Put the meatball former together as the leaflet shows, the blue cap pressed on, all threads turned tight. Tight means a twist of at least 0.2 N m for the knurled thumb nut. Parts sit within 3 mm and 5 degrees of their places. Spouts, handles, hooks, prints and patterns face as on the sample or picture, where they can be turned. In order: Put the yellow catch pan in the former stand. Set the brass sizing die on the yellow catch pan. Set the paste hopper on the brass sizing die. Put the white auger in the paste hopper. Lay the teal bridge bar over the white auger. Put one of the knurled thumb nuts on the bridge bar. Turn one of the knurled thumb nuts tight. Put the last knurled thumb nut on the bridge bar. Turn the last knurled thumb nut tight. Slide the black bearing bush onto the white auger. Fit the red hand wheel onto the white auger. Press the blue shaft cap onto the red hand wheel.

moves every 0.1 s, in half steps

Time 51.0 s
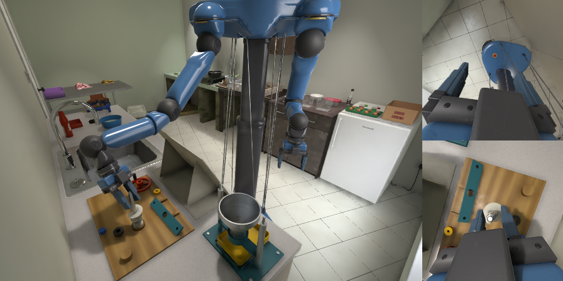C528 R431630378544588481461500408034e454569451 L593643447498600490402500521094e616586529

hold
R500500500
R500500500500500500494
hold
R500500500500500500494
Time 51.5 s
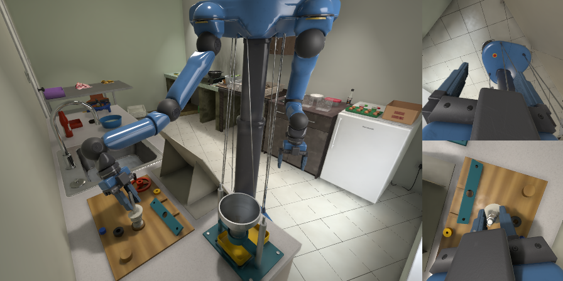C528 R431631378544588481461500408028e454569451 L593643447498599490402500521094e616586529

R500498500500500500494
hold
R500500500500500500494
hold
R499500502500500500494
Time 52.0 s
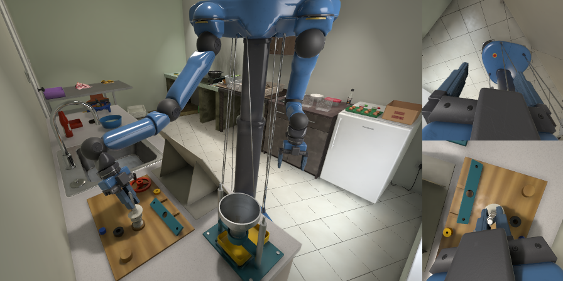C528 R431631378544588481461500408016e454569451 L593643447498599490402500521094e616586529

hold
R500500500500500500494
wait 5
R498500499
hold
hold
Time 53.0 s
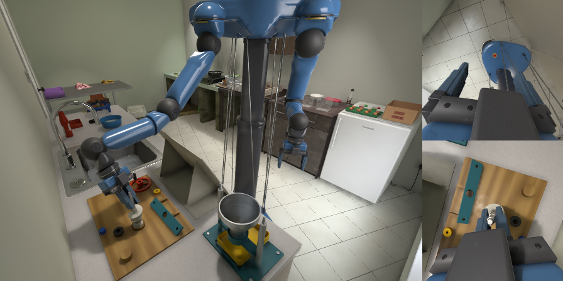C528 R431631378544588481461500408015e454568451 L593643447498599490402500521094e616586529

R500486500
R501472498
R510468492
R524470487
R542464478
